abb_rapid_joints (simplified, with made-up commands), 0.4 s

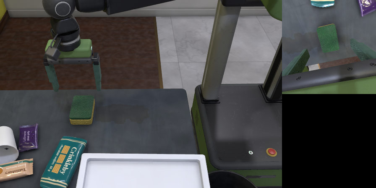R joints 67 299 0 -91 -66, 374 -749 115, 0 2 -100, -1 -100 -2, 110. Torso joints 621. Camera 1007 -583 702, -71 2 -70, 2 100 1
MoveAbsJ [66.7,299.3,0.5,-90.8,-66.2], v10, fine, tool0;
g_MoveTo 110.0;
Set_torso [620.7];

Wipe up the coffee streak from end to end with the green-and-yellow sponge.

Set_torso [626.5];
